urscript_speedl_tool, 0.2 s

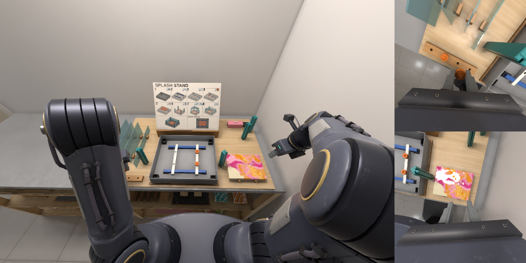R 331 470 309, -6 97 25, 97 0 26, 32. L -369 613 313, -1 100 0, 92 0 38, 24. Base. Head 0 47. Camera 731, 0 73 68, 100 0 0

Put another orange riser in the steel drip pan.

speedl(in_tool([0.000, 0.002, 0.001, 0.00, 0.00, 0.00]), a=5) # right
rq_move(181) # right
speedl(in_tool([-0.009, 0.223, -0.033, -0.02, -0.04, 0.47]), a=5) # left
rq_move(255) # left
set_base([0.000, 0.000, 0.00])
set_head([0.00, 0.00])
